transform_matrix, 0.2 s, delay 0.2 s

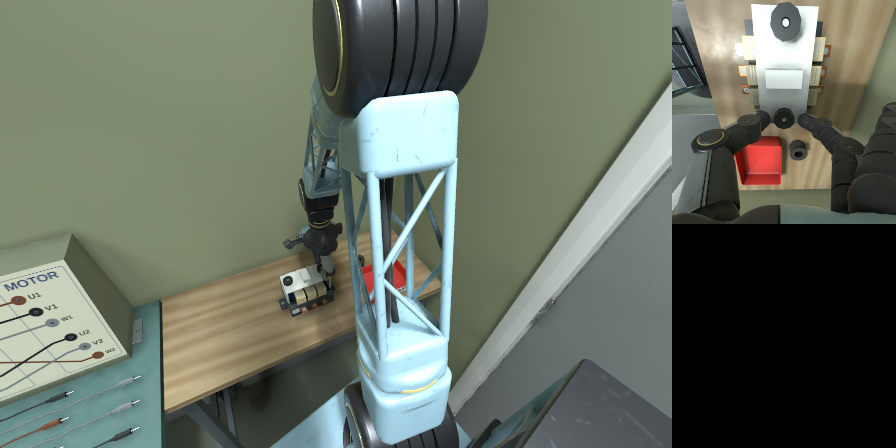R 499 -151 970, 3 -1 -100, 97 -23 3, 37, tips 0 -31 175, 30 124 157, 0 29 178, -30 125 157. Camera 8 154 1647, 61 -44 -66, -59 -81 0
matrix: 0.228 0.973 0.025 0.499 0.974 -0.228 -0.010 -0.151 -0.004 0.027 -1.000 0.970; gripper: 0.037; thumb: 0.000 -0.031 0.175; index: 0.030 0.124 0.157; middle: 0.000 0.029 0.178; ring: -0.030 0.125 0.157

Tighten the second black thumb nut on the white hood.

matrix: 0.230 0.973 0.025 0.499 0.973 -0.230 -0.010 -0.151 -0.004 0.027 -1.000 0.969; gripper: 0.028; thumb: 0.000 -0.027 0.176; middle: 0.000 0.024 0.178; ring: -0.030 0.124 0.157
